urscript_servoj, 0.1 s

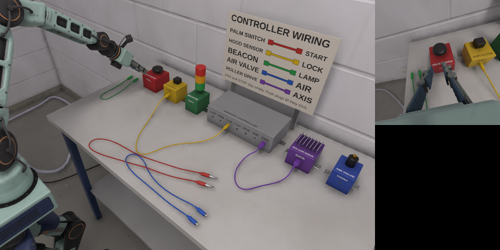R joints -41 39 -26 94 4 9 19, 712 214 124, 69 4 -72, 7 -100 0, 29. Torso joints 330. Base. Camera 2 -702 755, 57 50 -65, 66 -75 0
servoj([-0.7207, 0.6757, -0.4584, 1.6440, 0.0675, 0.1484, 0.3311])
rq_move(201)
set_torso([0.330])
set_base([0.000, 0.000, 0.0000])

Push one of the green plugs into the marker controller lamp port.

servoj([-0.7875, 0.7811, -0.4812, 1.5262, 0.0882, 0.1630, 0.3791])
set_base([0.000, 0.000, -0.0001])
